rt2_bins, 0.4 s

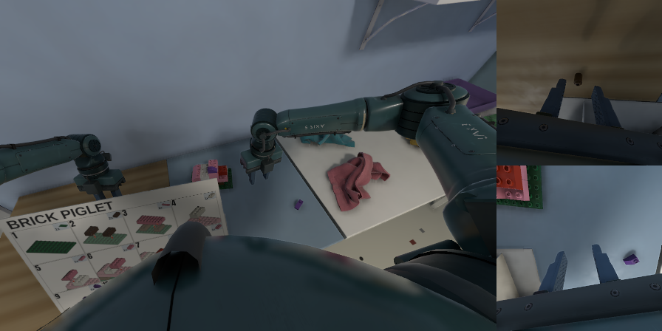R 442 -147 876, 1 3 -100, 18 -98 -2, 39. L 502 324 817, -33 6 -94, -23 -97 2, 40. Base. Head -15 50. Camera 104 -20 1365, 62 -17 -77, -26 -97 0

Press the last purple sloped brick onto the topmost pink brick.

0 112 101 122 127 129 72 164 128 128 128 128 128 128 161 128 128 128 128 128
